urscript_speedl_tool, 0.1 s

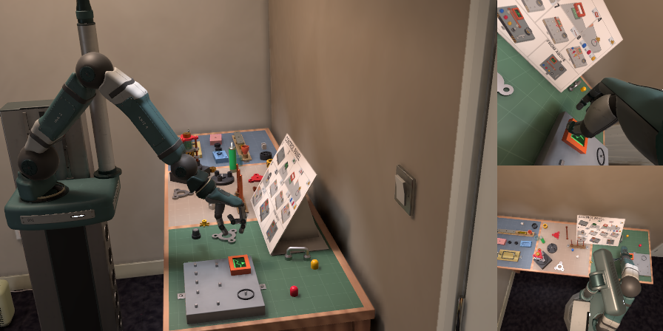R -75 757 1419, 8 98 -17, 100 -7 6, 18, tips 15 24 124, 15 69 126, 6 43 74. Base. Camera 867, -1 36 93, 100 4 0

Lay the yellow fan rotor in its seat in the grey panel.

speedl(in_tool([0.207, -0.079, -0.007, -0.04, 0.52, 0.43]), a=5)
rq_move(221)
set_thumb([0.010, 0.106, -0.010])
set_index([0.011, -0.103, -0.019])
set_middle([0.000, 0.000, -0.021])
set_base([0.000, 0.000, 0.00])
